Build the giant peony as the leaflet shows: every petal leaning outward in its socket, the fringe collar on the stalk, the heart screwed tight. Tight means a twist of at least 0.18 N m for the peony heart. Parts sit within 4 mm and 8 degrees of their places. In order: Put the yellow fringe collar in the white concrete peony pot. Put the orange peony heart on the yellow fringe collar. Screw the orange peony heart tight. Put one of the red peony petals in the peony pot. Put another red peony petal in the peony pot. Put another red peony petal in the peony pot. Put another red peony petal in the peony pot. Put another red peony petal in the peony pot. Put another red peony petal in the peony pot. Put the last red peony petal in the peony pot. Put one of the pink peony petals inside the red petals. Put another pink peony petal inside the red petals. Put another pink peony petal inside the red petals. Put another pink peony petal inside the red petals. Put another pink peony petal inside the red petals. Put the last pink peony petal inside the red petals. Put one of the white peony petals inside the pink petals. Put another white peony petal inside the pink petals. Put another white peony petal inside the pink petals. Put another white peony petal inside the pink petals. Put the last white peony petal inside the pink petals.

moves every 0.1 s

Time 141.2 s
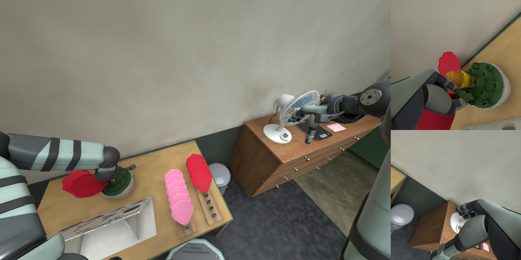C545 R584575326501600500504500600081t513490603i518589604m503590605r489590602e538508260 L396647316486598483574499433003t513470604i513447605m506462552r492464547e396547284

L443511483499475502500
L451513484499479501500
L466519491500486501500
L481524497500493501500
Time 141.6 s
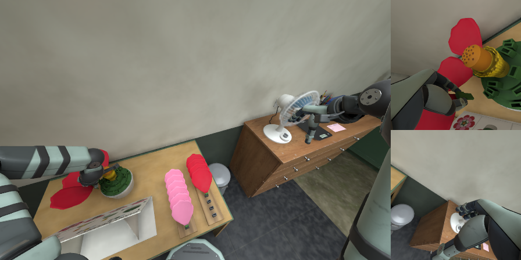C545 R584574327501600500504500600081t513490603i518589604m503590605r489590602e538508260 L378655311491597479590499456003t513470604i513447605m506462552r492464547e390553279

L494524502500497501500
L501521504e505517513
L503512503
hold
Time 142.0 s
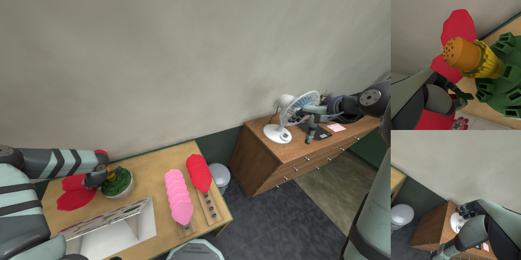C545 R584575326501600500504500600081t513490603i518589604m503590605r489590602e538508260 L377663312490597479591500458003t513470604i513447605m506462552r492464547e390560283

hold
hold
hold
hold
